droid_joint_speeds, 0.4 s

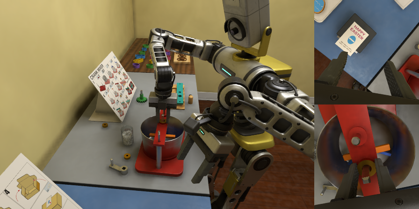R joints 105 15 -104 103 -77 77 16, 374 1 168, 0 0 -100, -94 34 0, 29. L joints 87 84 -60 115 90 -95 -139, 407 389 299, 38 -1 -92, 17 -98 8, 64. Torso joints 469. Base. Camera 567 745 705, -19 -84 -52, -98 22 0

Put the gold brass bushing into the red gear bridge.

[0.05, 0.02, 0.05, 0.00, 0.06, 0.06, -0.02, 0.42, -0.07, -0.08, -0.02, 0.36, 0.01, -0.02, 0.39, 0.41, 0.000, 0.000, 0.000, 0.000]
